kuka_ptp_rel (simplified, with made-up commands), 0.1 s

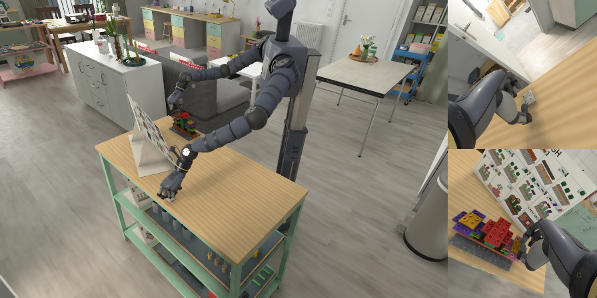R joints 49 24 -52 77 57 -60 -5, 620 -75 107, -5 5 -100, 73 68 0, 0, tips 17 41 106, 19 55 107, 7 43 70, -10 40 62, -21 39 56. L joints 62 56 -92 58 49 -39 71, 604 554 25, 0 0 -100, -75 -66 0, 24, tips 16 -19 106, 16 -74 108, 6 -43 74, -10 -40 66, -21 -39 60. Torso joints 831. Base. Camera 448 1439 893, -7 -82 -57, -100 6 3

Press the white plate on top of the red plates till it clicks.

R: PTP_REL {A1 0.03, A2 0.30, A3 -0.07, A4 0.97, A5 -1.53, A6 -0.24, A7 1.77}
R: GRIP(23.1)
R: SET_thumb({thumb_x 0.8, thumb_y -1.7, thumb_z -0.1})
R: SET_little({little_x 0.2, little_y 1.0, little_z -0.2})
L: PTP_REL {A1 -0.42, A2 -0.39, A3 0.05, A4 -0.64, A5 -0.10, A6 0.44, A7 0.09}
L: GRIP(24.6)
